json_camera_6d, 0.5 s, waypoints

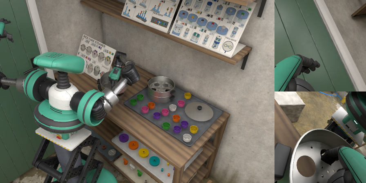R -147 -39 1804, -4 76 65, -37 59 -72, 44, tips 15 19 123, 24 80 125, 7 75 124, -10 43 56, -22 42 51. L -773 -366 1519, 9 0 100, 20 98 -1, 96, tips 15 12 123, 21 -106 124, 4 -106 125, -13 -107 122, -28 -104 102. Base. Camera 2052, 0 -78 -63
{"right": {"position": [-0.147, -0.039, 1.804], "rotation": [0.929, 0.264, -0.259, -0.368, 0.592, -0.717], "gripper": 0.044, "thumb": [0.015, 0.019, 0.123], "index": [0.024, 0.080, 0.125], "middle": [0.007, 0.075, 0.124], "ring": [-0.010, 0.043, 0.056], "little": [-0.022, 0.042, 0.051]}, "left": {"position": [-0.773, -0.366, 1.519], "rotation": [0.976, -0.201, -0.088, 0.200, 0.980, -0.014], "gripper": 0.096, "thumb": [0.015, 0.012, 0.123], "index": [0.021, -0.106, 0.124], "middle": [0.004, -0.106, 0.125], "ring": [-0.013, -0.107, 0.122], "little": [-0.028, -0.104, 0.102]}, "base": [0.000, 0.000, 0.000]}

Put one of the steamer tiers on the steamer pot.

{"right": {"position": [-0.181, -0.045, 1.844], "rotation": [0.722, 0.469, -0.509, -0.687, 0.402, -0.605], "gripper": 0.029, "thumb": [0.018, 0.045, 0.117], "index": [0.024, 0.063, 0.123], "middle": [0.006, 0.061, 0.120], "ring": [-0.010, 0.043, 0.056], "little": [-0.021, 0.041, 0.052]}, "left": {"position": [-0.773, -0.366, 1.518], "rotation": [0.976, -0.201, -0.088, 0.200, 0.980, -0.014], "gripper": 0.096, "thumb": [0.015, 0.012, 0.123], "index": [0.021, -0.106, 0.124], "middle": [0.004, -0.106, 0.125], "ring": [-0.013, -0.107, 0.122], "little": [-0.028, -0.104, 0.102]}, "base": [0.000, 0.000, 0.000]}
